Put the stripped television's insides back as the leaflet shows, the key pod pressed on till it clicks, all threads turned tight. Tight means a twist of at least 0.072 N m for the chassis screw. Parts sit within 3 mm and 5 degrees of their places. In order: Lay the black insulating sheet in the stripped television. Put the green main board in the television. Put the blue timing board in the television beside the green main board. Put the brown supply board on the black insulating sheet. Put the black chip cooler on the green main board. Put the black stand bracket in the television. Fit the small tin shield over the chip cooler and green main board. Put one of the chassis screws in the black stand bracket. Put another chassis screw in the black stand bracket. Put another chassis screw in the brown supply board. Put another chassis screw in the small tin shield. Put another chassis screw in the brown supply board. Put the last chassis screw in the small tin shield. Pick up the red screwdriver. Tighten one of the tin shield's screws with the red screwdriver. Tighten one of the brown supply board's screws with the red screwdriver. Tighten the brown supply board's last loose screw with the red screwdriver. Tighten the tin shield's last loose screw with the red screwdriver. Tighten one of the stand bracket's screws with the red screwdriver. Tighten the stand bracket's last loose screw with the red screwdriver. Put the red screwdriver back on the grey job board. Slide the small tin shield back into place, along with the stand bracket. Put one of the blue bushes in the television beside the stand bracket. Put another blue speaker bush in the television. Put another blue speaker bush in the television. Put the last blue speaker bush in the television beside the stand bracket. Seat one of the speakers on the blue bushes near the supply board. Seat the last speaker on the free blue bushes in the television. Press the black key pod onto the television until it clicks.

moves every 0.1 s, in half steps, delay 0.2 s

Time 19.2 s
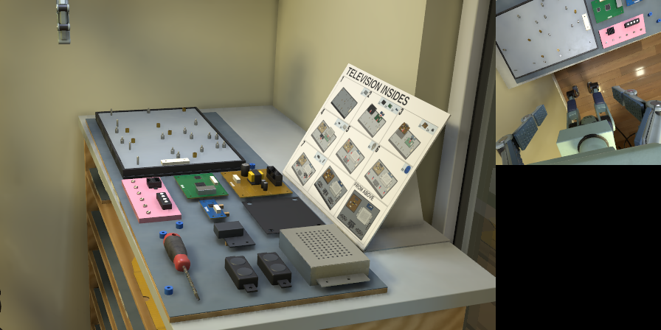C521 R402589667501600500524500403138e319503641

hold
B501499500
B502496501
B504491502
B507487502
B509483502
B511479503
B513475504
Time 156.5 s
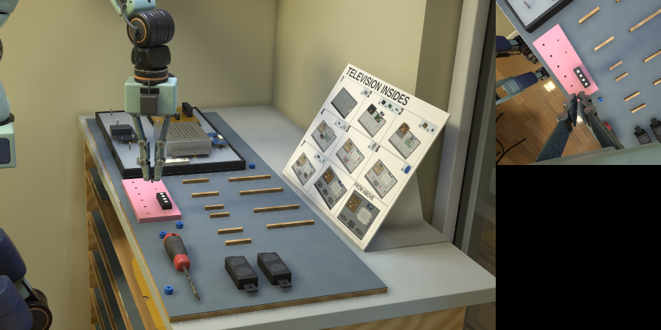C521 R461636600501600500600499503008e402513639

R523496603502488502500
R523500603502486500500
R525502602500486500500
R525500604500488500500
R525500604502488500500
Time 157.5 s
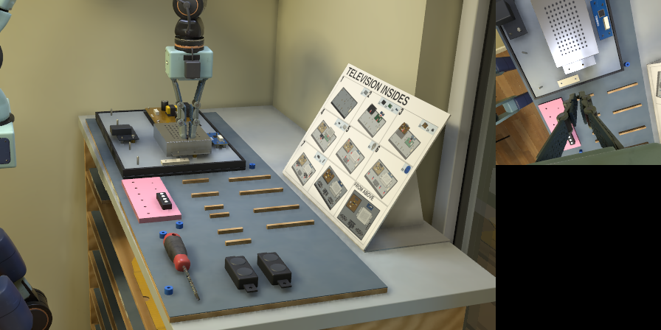C521 R475635657500600500596500528008e402515658

R509544543
R505546520
R502538504
R500524498
R500512498
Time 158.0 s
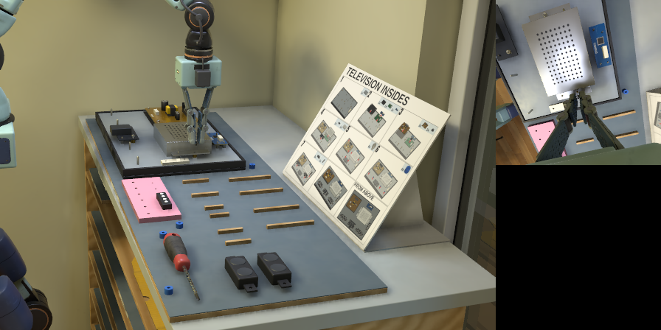C521 R477645668500600501595500531008e408521663

R500504500
hold
hold
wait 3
R498500502498498500500
R496500506498498498500
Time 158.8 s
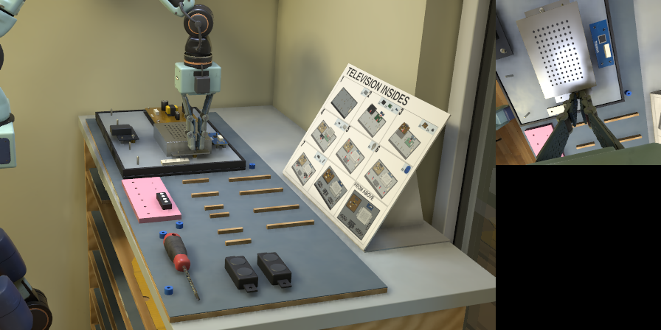C521 R477647668500600501595500531008e409521663

R496504506
R498508502
R500512500
R500510500
hold
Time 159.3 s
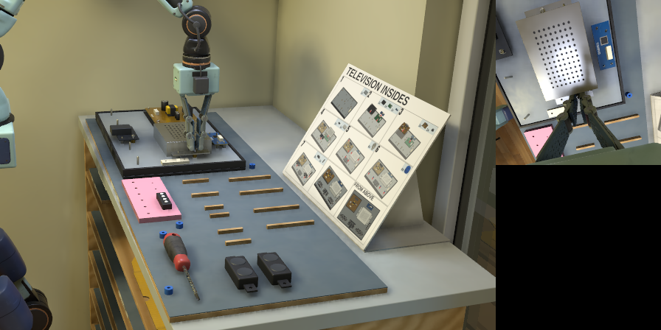C521 R477648669501600500595499532008e409522664

R500500500
hold
hold
hold
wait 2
R502500500500500500509
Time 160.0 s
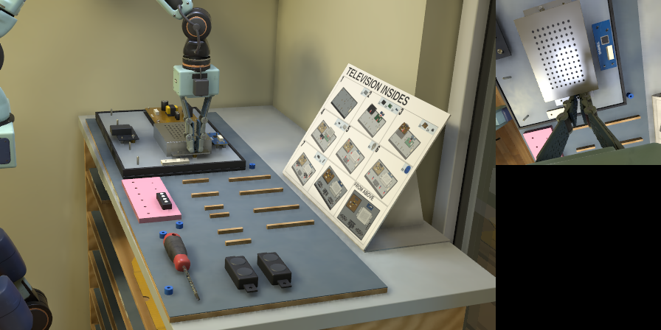C521 R477649669501600500595499532008e409522664

hold
hold
hold
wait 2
R500490498
R500476498
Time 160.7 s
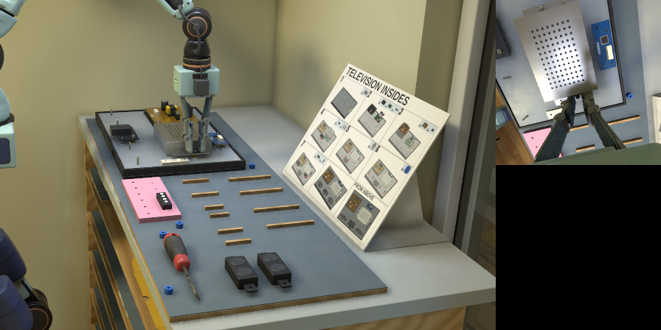C521 R477649669501600500595499532017e409522664

R500458496
R499448488500506500500
R499454462500524500500
R499468436500542500504
R500484418500558502500
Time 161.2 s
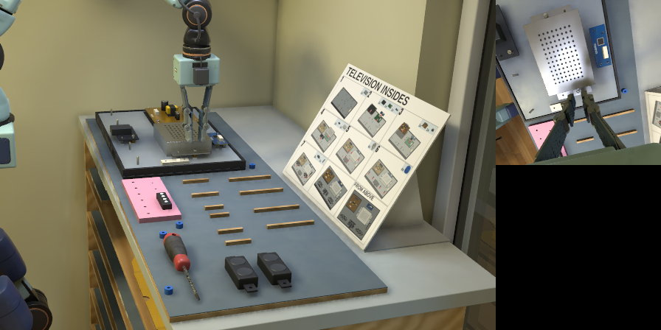C521 R477639666501600500596499528017e404517661

R500492412498566502505
R500498410498570502500
R500500412500570500500e512506493
R502500412500570500500
R502500412498570500505
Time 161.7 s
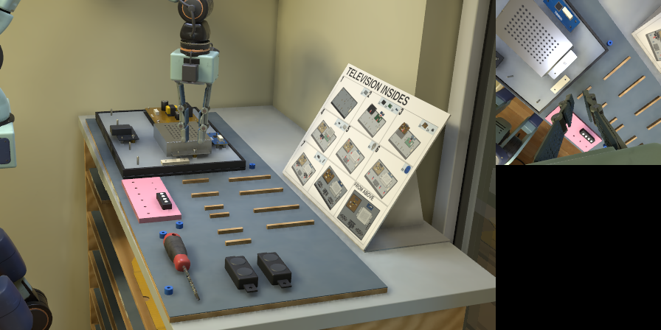C521 R477636643500600500595500470024e405517656

R500500412498568500500
R500500412500568500500
R500500410500570500500
R500502412500570500505
R500500410498570500500e535522489
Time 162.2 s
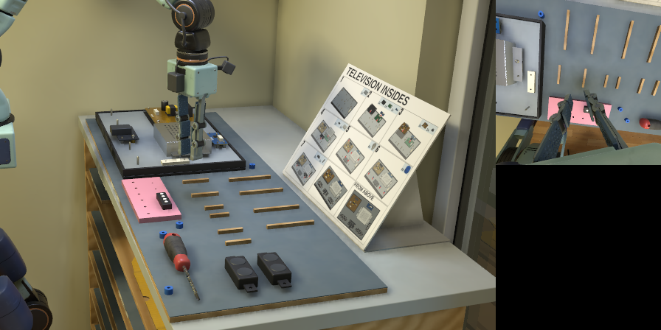C521 R477636616500600500550500414029e411520652

R500500410498570500503e539526487
R502500412500570500500e539528479
R500500412500568500509
R500500410498570500500
R500500410498570500500
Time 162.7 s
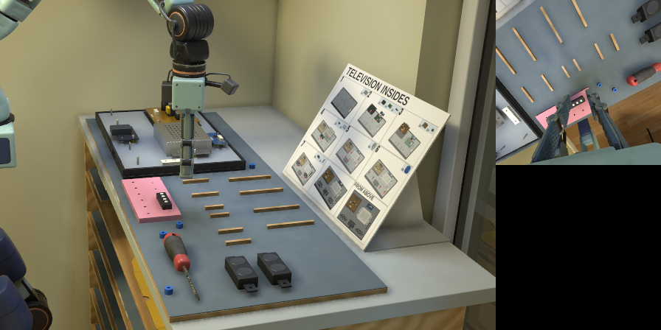C521 R477636594500600501492501400039e421527647

R500500412500568500500
R500500410500570498500
R502504410498570498500e537542459
R502506412498568500500e537548457
R500518416500564500500e531548450
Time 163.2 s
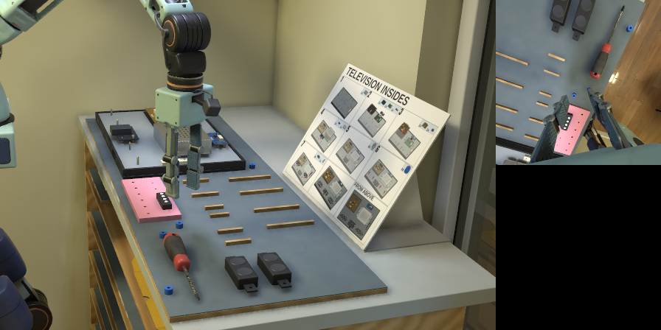C521 R477636567500600501427501432046e431537636

R499530424500556498500e525546450
R498536446498538498500
R500536474498516498500
R502524494
R500510498
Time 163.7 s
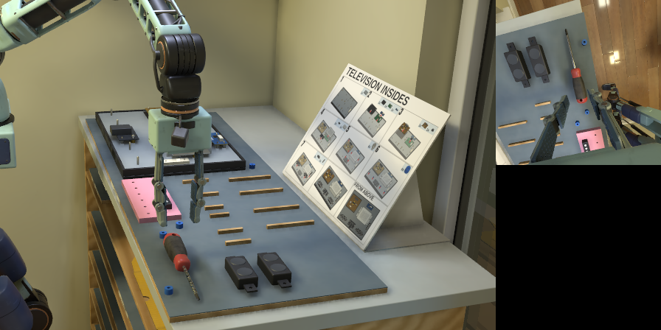C521 R477642550500600501405501468046e438548624

hold
R500500502500500500500
hold
R500500500
hold
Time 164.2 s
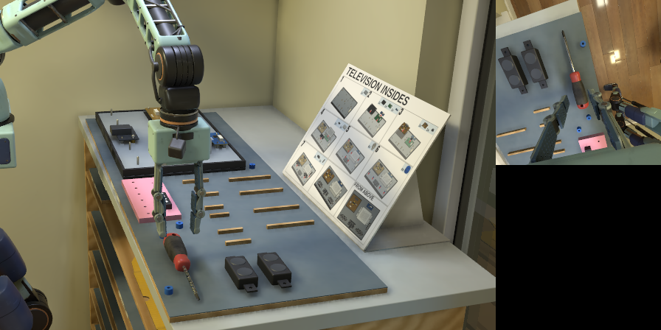C521 R477645550501600500405501469046e438549624

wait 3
R498518496
R498534494498500500500
R498544496
R498542500
R498538498
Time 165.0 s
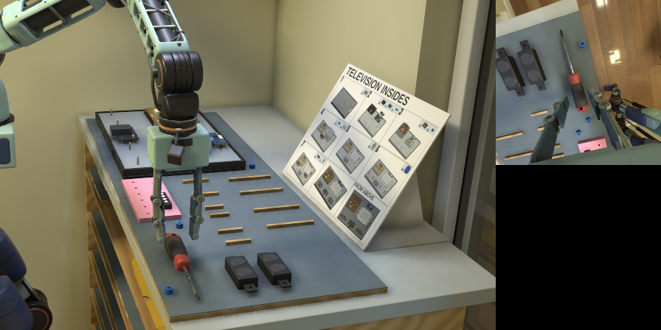C521 R476651549501600500405501469046e439551623

R500530498
R500516500
R500504500
hold
R500500500500498500470
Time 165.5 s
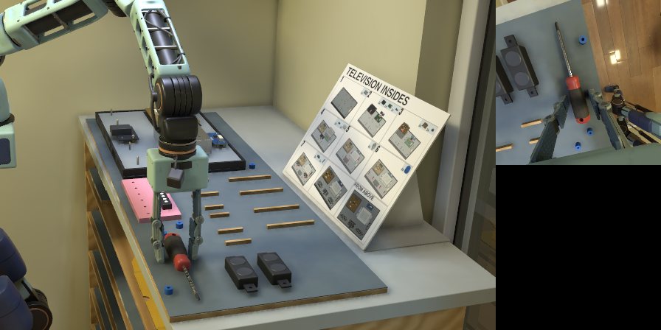C521 R476657549501600500405500469046e441554622

hold
hold
hold
hold
hold
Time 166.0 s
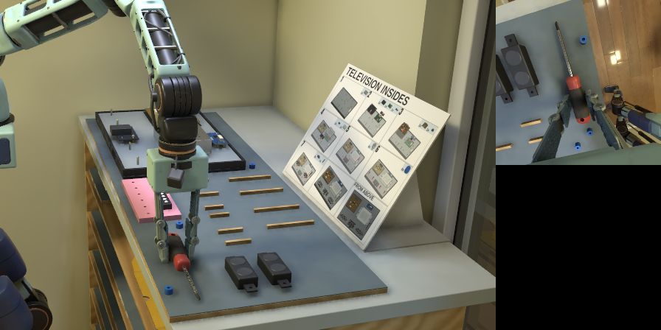C521 R476657549501600500405501468032e441554622

hold
hold
R500494500500502502500
R500486502502502502500
R500484506504500502500
R499484508506500502500
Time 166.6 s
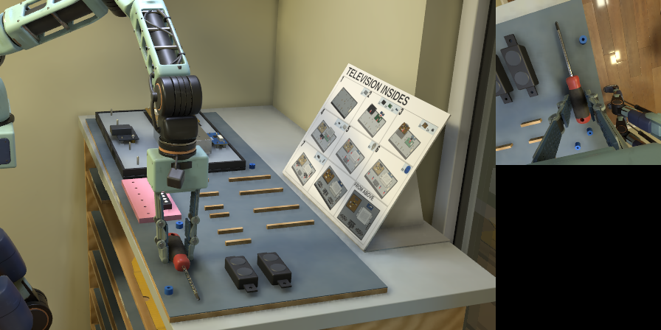C521 R476657549500600500405500468032e440554622

R499484514506500502500
R499482518506500502500
R500480526508500503500e500496506
R500480530510500503500e499496508
R499480538510500503500
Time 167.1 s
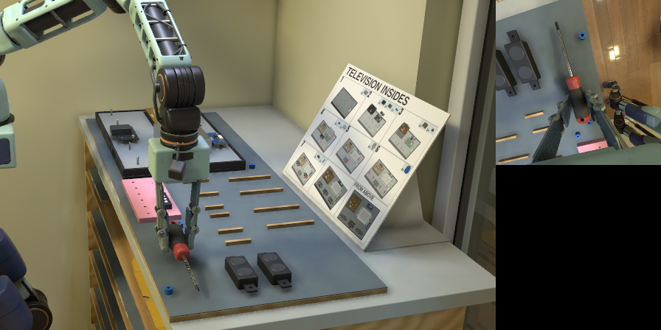C521 R476652553498600506405500469032e440552622

R497478544510500503500
R498478552510500503500
R496480558512498505500
R495478567512500505500
R497478572512500503500
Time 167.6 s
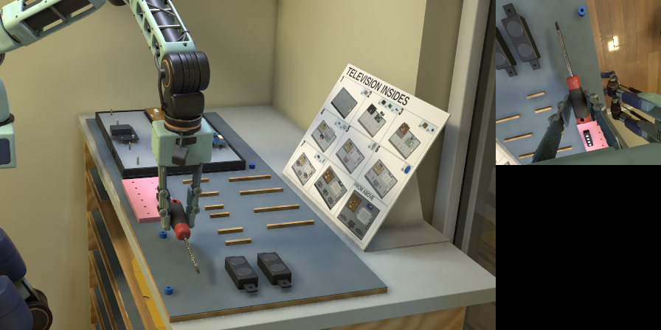C521 R475646565495599515405500468032e438547627

R496478579512500505500e490480535
R496478584514500505500e491480539
R494478589514500505500e487478539
R495478593514500505500
R495480597514500505500
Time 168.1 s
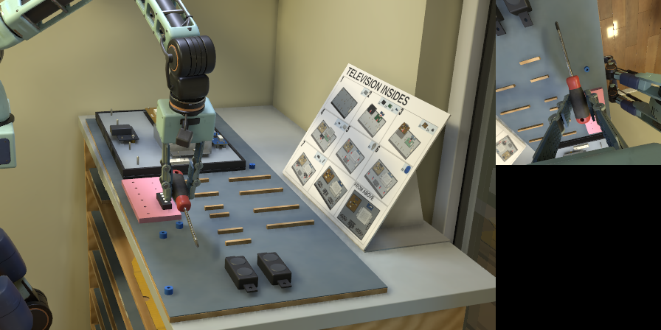C521 R474640586491596527405500468032e434541637

R495480599514500505500
R493480599514500505500
R495482599514498505500e481482539
R495484595512498505500e483486537
R496484590512500505500e482486529
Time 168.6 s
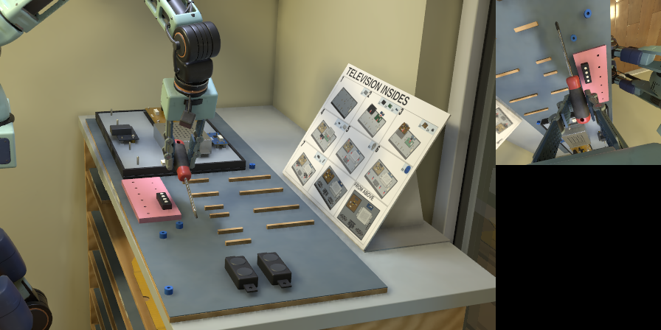C521 R472635613487591539405500469032e428534647

R496484584514500505500e482486523
R496486579514500503500e485490519
R497490568512500503500
R496490560512500503500
R500492550512500503500
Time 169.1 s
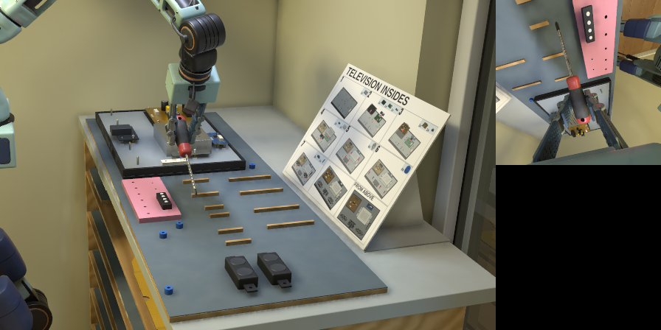C521 R471631637484586549405500468031e424531654

R499494540510500505500
R500496530510500503500
R502498524510502503500
R501500514508502503500
R503502508508500501500
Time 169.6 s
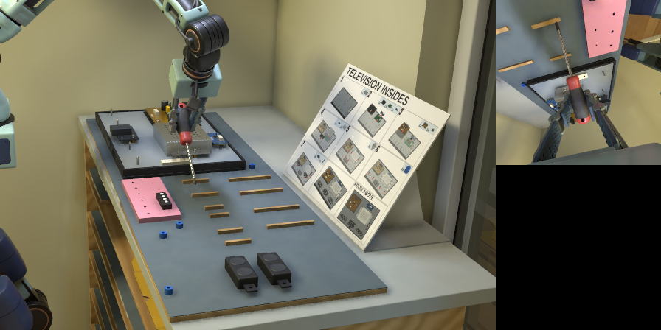C521 R471629649481580557405500468031e424531655

R502504502506500502500
R504506496506500502500
R504510494
R503512492504500502500
R502508494
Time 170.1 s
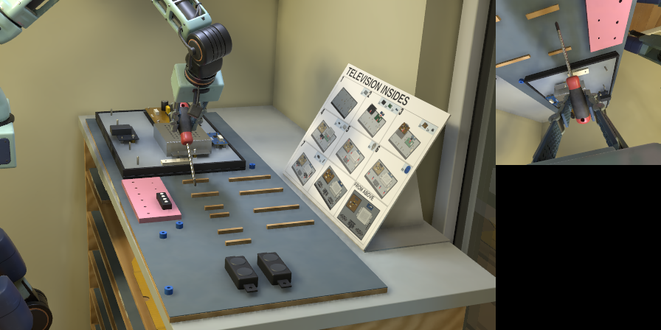C521 R472631649479575563405500468031e427534652

hold
hold
hold
R500500498
R502502496
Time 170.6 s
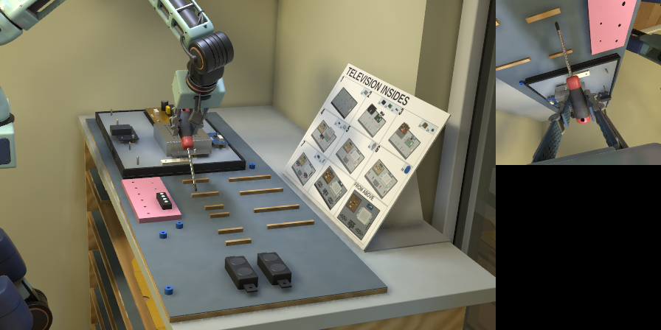C521 R472632649479574564405500468031e428535651

R502504496
R502506496
R502506496
R502504494
R502504494
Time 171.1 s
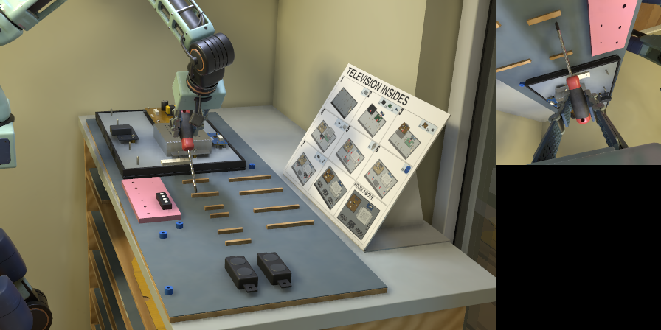C521 R472633648479574564405500468031e429536651

R502504496
R502504496
R500500500
hold
hold
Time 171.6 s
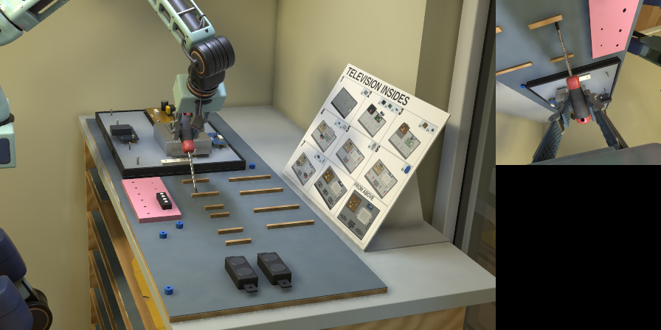C521 R473634647479574564405500468031e430536650

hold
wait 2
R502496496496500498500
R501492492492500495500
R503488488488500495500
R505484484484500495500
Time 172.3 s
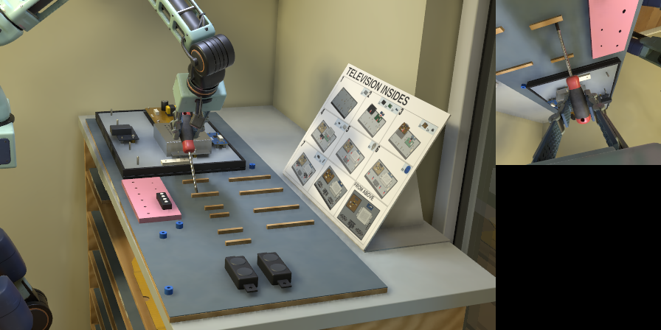C521 R473633646480576562405501468031e428535651

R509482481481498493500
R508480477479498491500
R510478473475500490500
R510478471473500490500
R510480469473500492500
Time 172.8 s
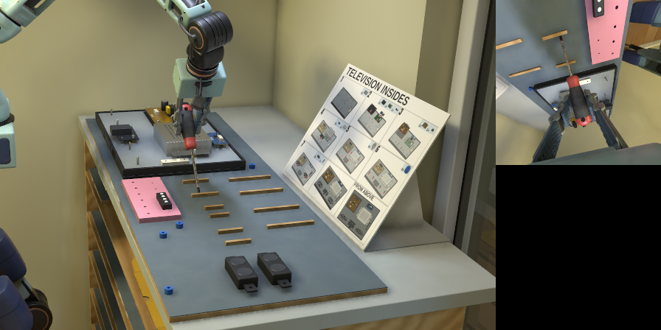C521 R474628642484586549405501468031e422529655

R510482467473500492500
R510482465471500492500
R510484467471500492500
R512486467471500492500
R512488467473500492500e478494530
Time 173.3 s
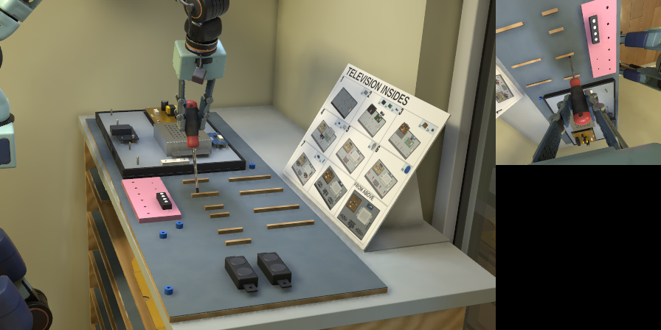C521 R477623634491596528405501468031e415525660

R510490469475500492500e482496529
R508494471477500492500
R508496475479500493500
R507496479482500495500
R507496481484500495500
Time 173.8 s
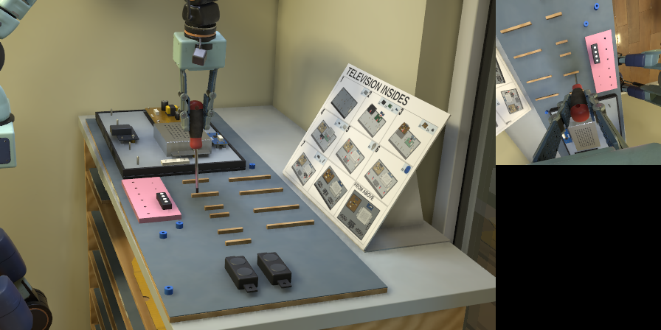C521 R479621626498600509405501468031e411524665

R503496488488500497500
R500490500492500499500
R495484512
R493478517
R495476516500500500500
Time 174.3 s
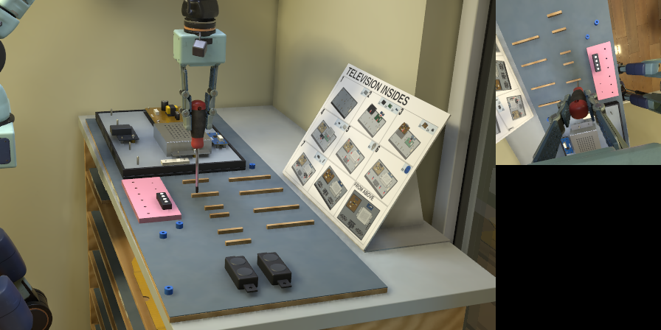C521 R480619624501600500405501468030e408523668

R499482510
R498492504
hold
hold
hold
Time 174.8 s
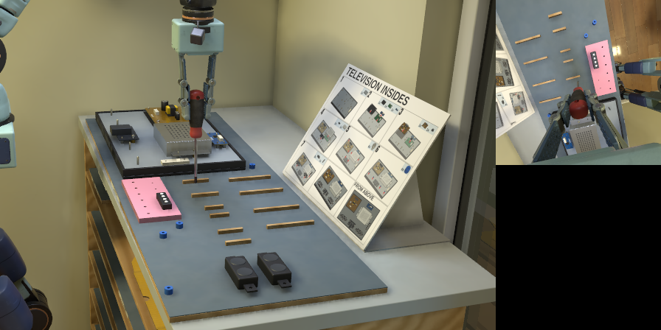C521 R479615627501600500405500468030e405521669

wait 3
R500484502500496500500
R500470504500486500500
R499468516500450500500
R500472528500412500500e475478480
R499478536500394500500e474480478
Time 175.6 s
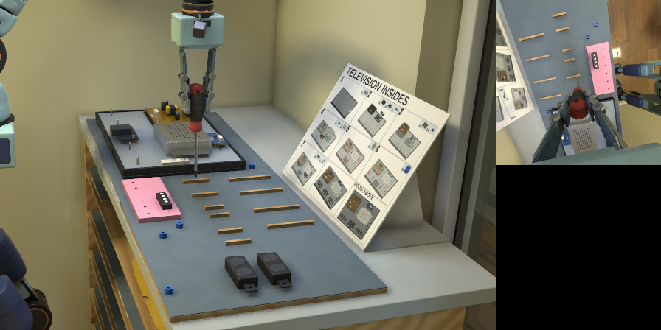C521 R479610628501600500413501451030e402519667

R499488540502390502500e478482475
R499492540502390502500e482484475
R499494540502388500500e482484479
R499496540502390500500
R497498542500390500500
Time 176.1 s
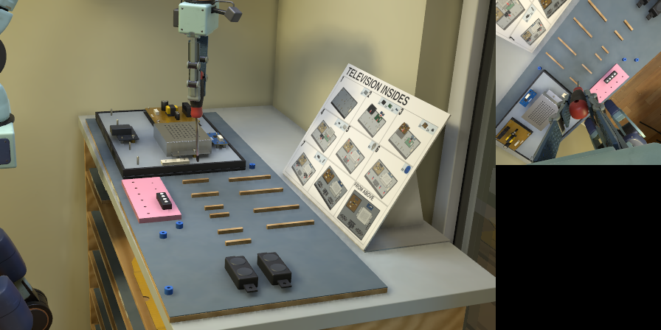C521 R479607639500600500498500400030e397514661

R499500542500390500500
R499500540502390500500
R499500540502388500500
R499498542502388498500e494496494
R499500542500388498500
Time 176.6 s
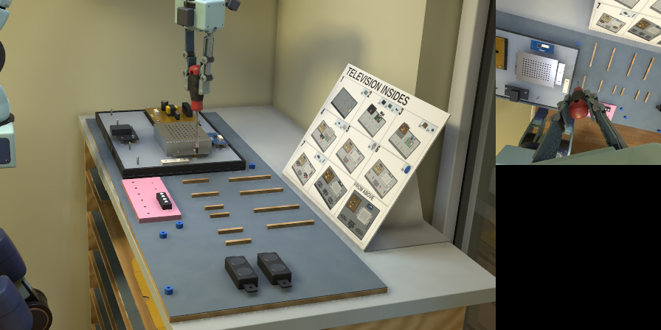C521 R478607650500600500586500449030e394512656

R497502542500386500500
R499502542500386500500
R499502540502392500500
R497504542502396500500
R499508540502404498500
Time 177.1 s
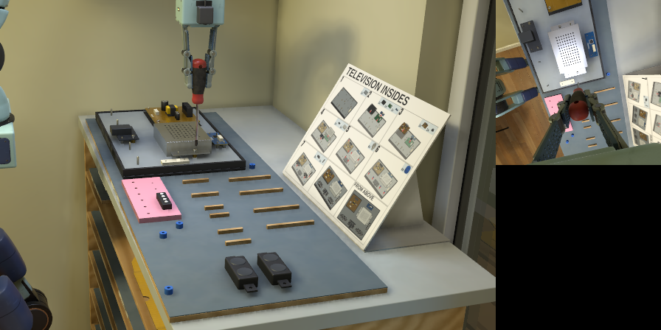C521 R478607662500600500586500551030e394511655

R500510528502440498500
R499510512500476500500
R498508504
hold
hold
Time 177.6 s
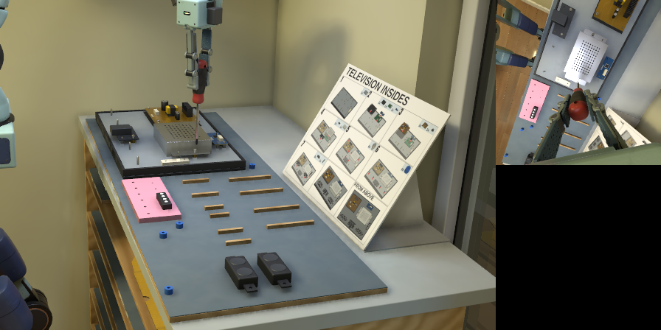C521 R478609668501600500553500585030e395511655

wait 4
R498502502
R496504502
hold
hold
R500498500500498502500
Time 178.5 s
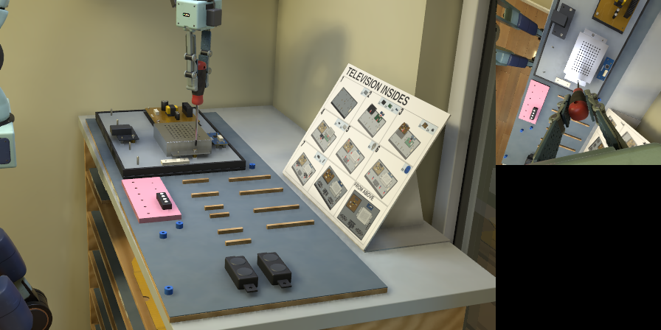C521 R477610669501600500553500585030e395511655

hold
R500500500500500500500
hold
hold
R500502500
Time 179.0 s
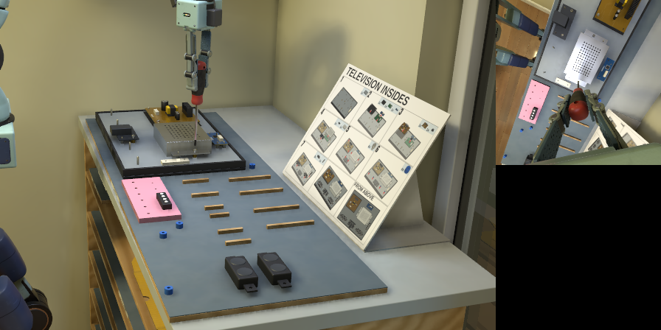C521 R477610669500600500553500585030e395512655

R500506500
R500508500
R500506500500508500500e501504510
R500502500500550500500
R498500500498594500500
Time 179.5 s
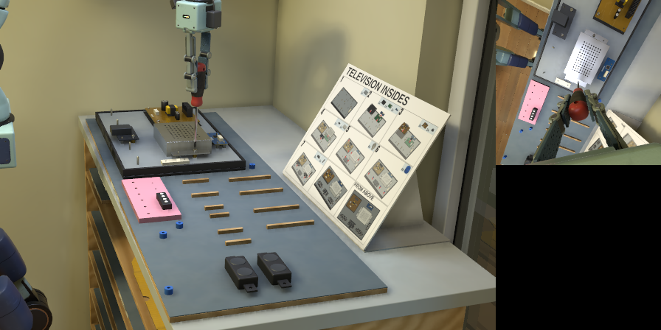C521 R477611669500600500555500584030e395512656

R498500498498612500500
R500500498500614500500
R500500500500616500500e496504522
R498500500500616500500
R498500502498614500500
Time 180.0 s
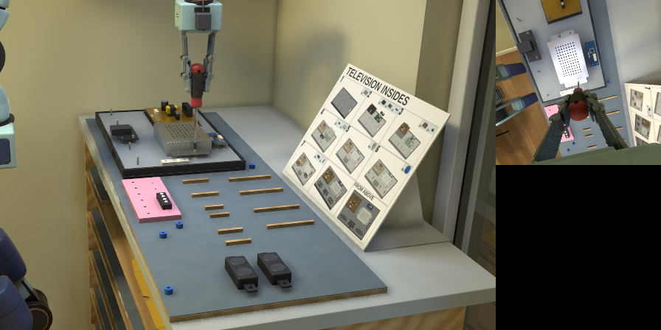C521 R477612668500600500600500498030e394513660

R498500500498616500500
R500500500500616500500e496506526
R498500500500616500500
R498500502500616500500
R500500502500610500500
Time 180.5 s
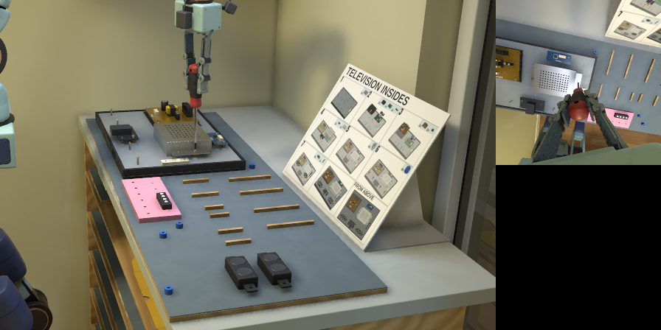C521 R477612669500600500554500416030e393514667

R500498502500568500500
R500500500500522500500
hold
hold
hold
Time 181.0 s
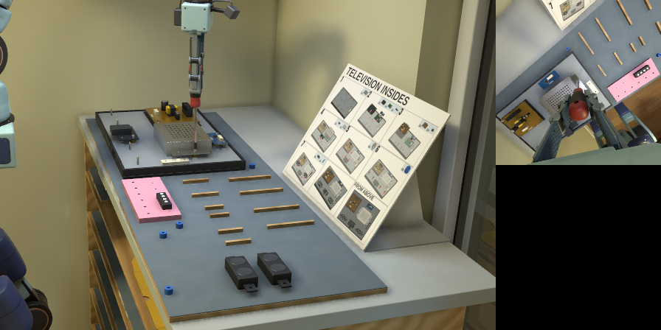C521 R476612669500600500493500400030e392515670

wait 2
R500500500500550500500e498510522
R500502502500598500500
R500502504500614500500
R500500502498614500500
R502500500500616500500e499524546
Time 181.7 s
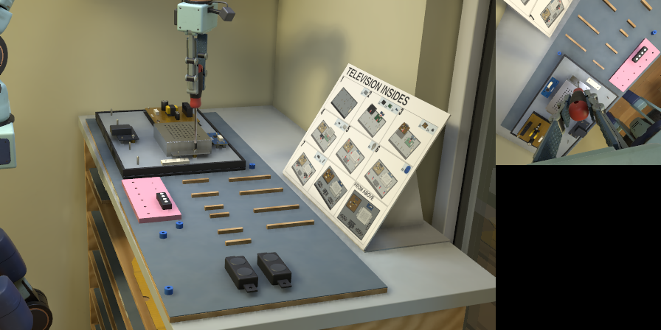C521 R476612669500600500448500414030e392518676

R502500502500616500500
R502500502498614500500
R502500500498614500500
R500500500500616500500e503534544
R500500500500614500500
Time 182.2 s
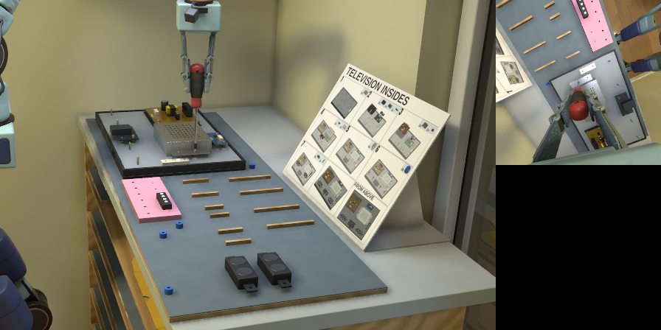C521 R477612669500600500400500508030e392525688

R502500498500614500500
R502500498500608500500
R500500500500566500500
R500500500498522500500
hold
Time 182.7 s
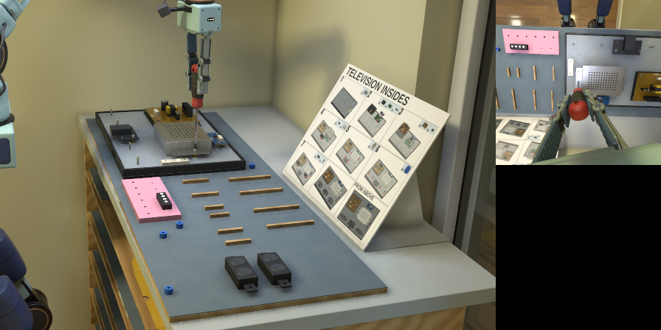C521 R477612669500600500455500589030e394533696

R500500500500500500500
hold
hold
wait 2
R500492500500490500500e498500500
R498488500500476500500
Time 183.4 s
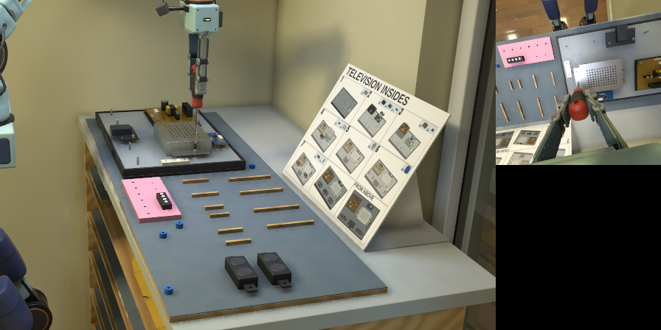C521 R477612669500600500458500591030e394534697

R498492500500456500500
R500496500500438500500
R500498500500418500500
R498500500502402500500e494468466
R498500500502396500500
